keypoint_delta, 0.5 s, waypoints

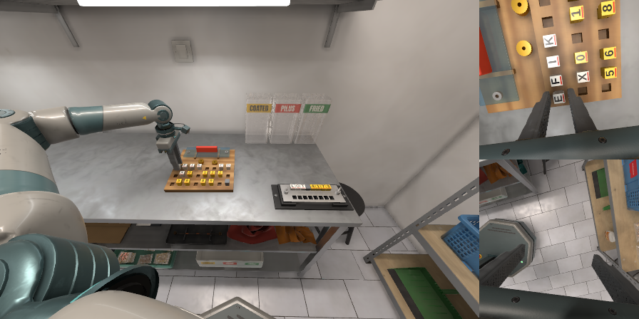R 571 313 -27, 0 100 0, 91 0 -41, 128. L -288 505 546, 0 100 0, 0 0 -100, 33. Base. Head 24 41. Camera 551, 0 66 75, 100 0 0

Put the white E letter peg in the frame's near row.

R500500500499500500499500500 L501504499499500532499499472 B500500500 E499500
